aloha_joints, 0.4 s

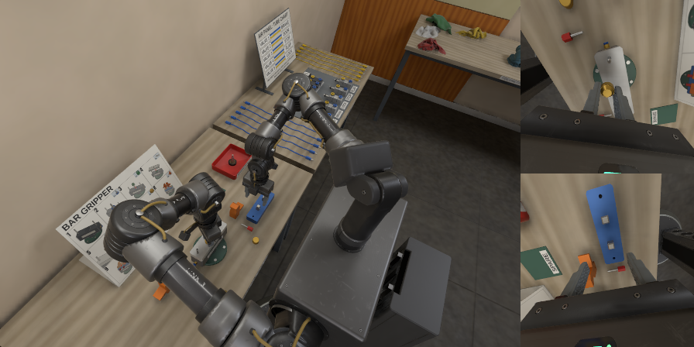R joints 101 36 -119 131 -67 -8 -91, 392 -249 907, 0 0 -100, -100 -3 0, 68. L joints 103 -1 -112 106 -66 7 79, 431 10 936, 0 0 -100, 89 -45 -1, 23. Torso joints 756. Base. Camera 103 384 1886, 26 -59 -76, -86 -50 9
[1.791, -0.012, -1.950, 1.853, -1.147, 0.114, 1.378, 0.21, 1.759, 0.636, -2.082, 2.293, -1.165, -0.143, -1.586, 0.62, 0.756, 0.000, 0.000, 0.000]

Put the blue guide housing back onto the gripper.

[1.777, -0.070, -1.965, 1.735, -1.138, 0.138, 1.305, 0.12, 1.685, 0.735, -2.137, 2.265, -1.132, -0.237, -1.722, 0.62, 0.758, 0.000, 0.000, 0.000]
